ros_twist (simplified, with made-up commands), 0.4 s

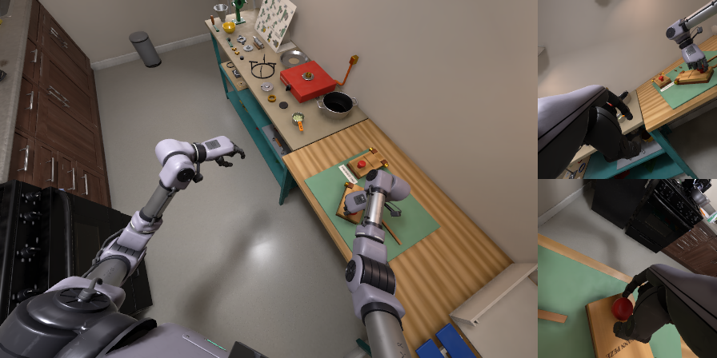R 563 -236 946, 19 -19 -96, -54 80 -26, 27, tips 15 17 124, 23 75 126, 5 44 74, -11 40 66, -27 38 59. L 500 275 1147, 28 -20 -94, -77 53 -34, 24, tips 15 -20 125, 23 -73 125, 5 -44 74, -11 -40 66, -27 -38 59. Base. Camera 217 23 1720, 40 17 -90, 38 -92 0

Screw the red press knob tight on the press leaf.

right_twist: {linear: {x: -0.004, y: 0.001, z: 0.001}, angular: {x: 0.01, y: 0.00, z: 1.12}}
right_gripper: {position: 0.004}
right_thumb: {thumb_x: 0.002, thumb_y: 0.020, thumb_z: 0.000}
right_index: {index_x: -0.001, index_y: -0.022, index_z: 0.000}
right_middle: {middle_x: 0.000, middle_y: 0.000, middle_z: 0.000}
right_ring: {ring_x: 0.000, ring_y: 0.000, ring_z: 0.000}
right_little: {little_x: 0.000, little_y: 0.000, little_z: 0.000}
left_twist: {linear: {x: 0.000, y: 0.000, z: 0.000}, angular: {x: 0.00, y: 0.00, z: 0.00}}
left_gripper: {position: 0.024}
left_thumb: {thumb_x: 0.000, thumb_y: 0.000, thumb_z: 0.000}
left_index: {index_x: 0.000, index_y: 0.000, index_z: 0.000}
left_middle: {middle_x: 0.000, middle_y: 0.000, middle_z: 0.000}
left_ring: {ring_x: 0.000, ring_y: 0.000, ring_z: 0.000}
left_little: {little_x: 0.000, little_y: 0.000, little_z: 0.000}
cmd_vel: {linear: {x: 0.000, y: 0.000}, angular: {z: 0.000}}
